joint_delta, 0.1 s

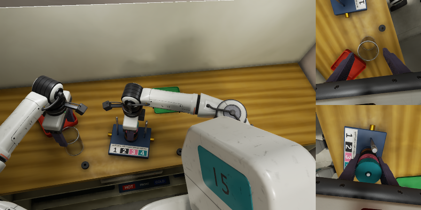R joints 102 -12 -105 58 -71 82 -7, 478 107 71, 0 0 -100, 96 -27 0, 51. L joints 125 56 -119 95 -72 89 108, 470 338 155, 0 0 -100, -96 27 0, 86. Torso joints 338. Camera 43 187 990, 50 -19 -85, -19 -98 11

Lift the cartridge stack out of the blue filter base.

R509501507500505509499496 L500501500501500500501500
